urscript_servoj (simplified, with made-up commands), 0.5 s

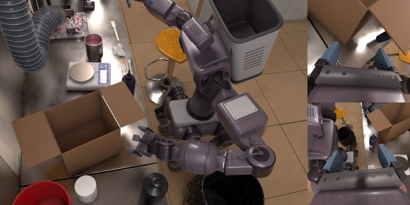R joints 76 75 7 122 -41 80 -10, 460 -196 503, -6 86 -50, 100 5 -4, 94. L joints 135 120 -128 128 -45 24 -35, 562 350 205, 52 -65 -56, -63 -73 27, 94. Torso joints 143. Camera 729 860 1274, -22 -53 -82, -97 22 12
right: servoj([1.3239, 1.3152, 0.1154, 2.1291, -0.7227, 1.3899, -0.1720])
right: rq_move(0)
left: servoj([2.3610, 2.1027, -2.2419, 2.2327, -0.7922, 0.4216, -0.6171])
left: rq_move(1)
set_torso([0.143])

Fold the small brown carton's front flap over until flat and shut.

right: servoj([1.3211, 1.3145, 0.1160, 2.1297, -0.7230, 1.3897, -0.1723])
left: servoj([2.3666, 2.0862, -2.2811, 2.2313, -0.7265, 0.3939, -0.7155])
left: rq_move(0)
